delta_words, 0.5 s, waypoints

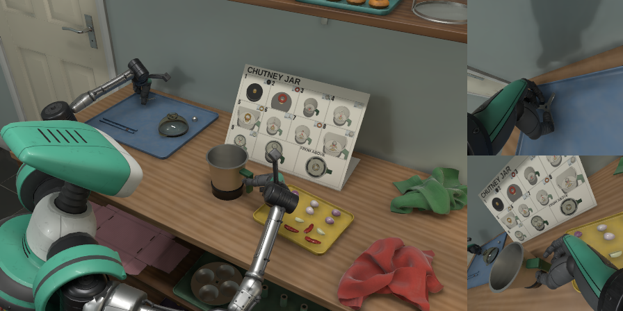R 49 785 976, -69 41 60, 72 28 63, 20, tips 15 23 124, 15 71 125, 7 43 74, -10 40 66, -21 39 59. L -364 875 1604, -16 99 4, 0 4 -100, 14, tips 17 -27 106, 17 -67 108, 6 -44 74, -10 -40 66, -22 -39 60. Base. Camera 878, 0 58 81, 100 0 0

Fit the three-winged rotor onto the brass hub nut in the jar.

R right 0 open 1t500500500i500500500m500500499r500500500l500500500 L right 1 down 1 tipaway 0 close 7t501495501i501505500m500500500r500500500l501501500 B500500500
